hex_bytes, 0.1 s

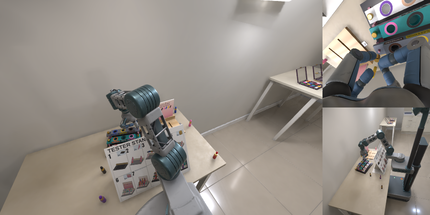R -175 614 565, 22 97 14, -56 0 83, 12, tips 0 -12 158, 21 0 124, 0 19 160, -21 0 125. Base. Camera 759, 0 63 78, 100 0 0

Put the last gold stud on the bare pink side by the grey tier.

80480B828800800800FFF800800800800800800800800800800800800800800800
